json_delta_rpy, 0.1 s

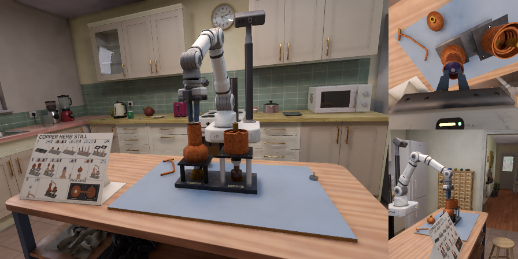R 609 -45 283, 4 -1 -100, 32 95 0, 19. Base. Camera 1360 196 402, -93 -30 -20, -29 95 -7

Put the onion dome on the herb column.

{"arm": {"position": {"x": -3.5, "y": -0.3, "z": 1.8}, "rotation": {"roll": 0.1, "pitch": 0.2, "yaw": 0.0}}}
